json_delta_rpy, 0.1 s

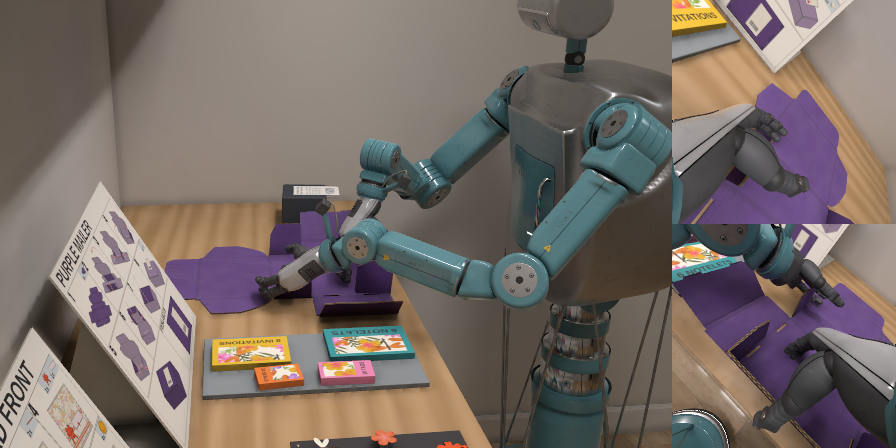R 456 -25 39, -36 16 -92, 92 19 -33, 96, tips 16 -9 122, 21 106 124, 4 106 125. L 652 4 58, 34 -91 -22, -68 -40 61, 70, tips 15 -4 124, 21 -90 125, 4 -90 125. Base. Camera 763 1418 627, -15 -93 -32, -99 15 2

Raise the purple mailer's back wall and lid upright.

{"left": {"position": {"x": -5.3, "y": 0.0, "z": 0.4}, "rotation": {"roll": 0.1, "pitch": -0.2, "yaw": 0.0}}}
